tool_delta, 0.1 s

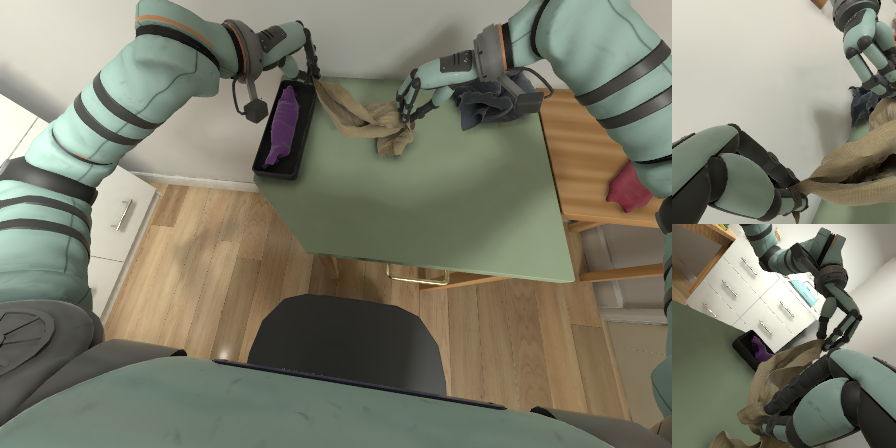R 118 316 316, -26 96 4, -96 -26 13, 0, tips 13 31 105, 18 42 105, 4 44 105. L -51 275 369, 33 88 33, -62 47 -63, 0, tips 13 -32 106, 17 -43 106, 3 -40 106. Base. Camera 1203, -4 94 33, 100 4 0

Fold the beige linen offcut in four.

R500497472494499508500t501514495i499492497m499498499 L505496489502501501501t501482494i500510496m501505497 B500500500
